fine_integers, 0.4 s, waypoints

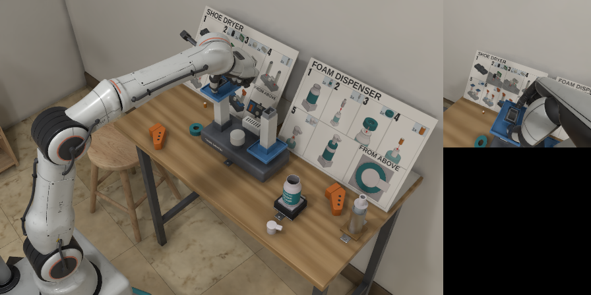R 721 41 1034, 0 36 -93, 100 -1 0, 24, tips 21 35 176, 22 97 178, 9 63 89, -15 60 80, -31 60 72. Base. Camera -96 -792 1966, 48 50 -72, 70 -72 -3
72141,4057,103433,-20282,-20085,-3805,2365,2106,3506,17627,2171,9686,17809,912,6315,8932,-1460,6016,7995,-3138,5951,7241,0,0,0

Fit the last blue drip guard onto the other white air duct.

71997,4130,96642,-20239,-20012,-3754,845,2406,6742,16647,2642,6402,16717,911,6264,8993,-1492,6056,7986,-3066,5918,7264,-5,-10,1
